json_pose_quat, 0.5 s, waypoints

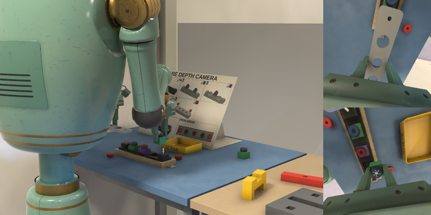R 404 -152 84, 0 -1 -100, 91 -41 0, 31. L 474 88 91, -1 0 -100, -92 40 1, 45. Base. Camera -1105 -790 496, 91 38 -18, 38 -92 -1
{"right": {"position": [0.404, -0.152, 0.084], "rotation": [0.004, 0.841, 0.541, -0.005], "gripper": 0.031}, "left": {"position": [0.474, 0.088, 0.091], "rotation": [0.002, 0.547, -0.837, -0.004], "gripper": 0.045}, "base": [0.000, 0.000, 0.000]}

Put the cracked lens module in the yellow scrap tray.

{"right": {"position": [0.536, -0.178, 0.085], "rotation": [0.004, 0.860, 0.511, -0.002], "gripper": 0.000}, "left": {"rotation": [0.003, 0.547, -0.837, -0.005], "gripper": 0.035}}
